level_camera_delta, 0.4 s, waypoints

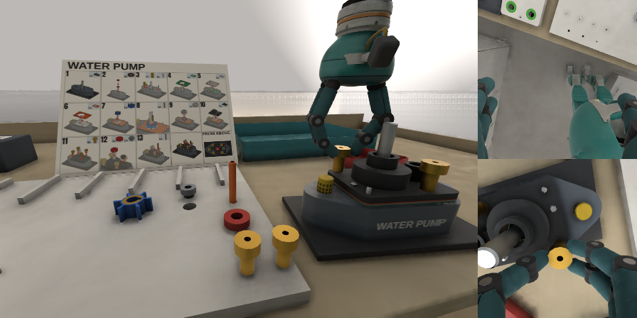R 158 78 298, 1 100 0, -99 1 11, 18, tips 0 -17 144, 12 18 146, -12 18 146. L -355 -210 -18, 0 100 0, 88 0 48, 126, tips 0 75 145, 12 -74 147, -12 -74 147. Base. Head -29 18. Camera 188, 0 31 95, 100 0 0

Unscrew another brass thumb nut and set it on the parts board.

R500500502499423501485t500510497i500492498m500492498 L500500500 B500500500 E501499
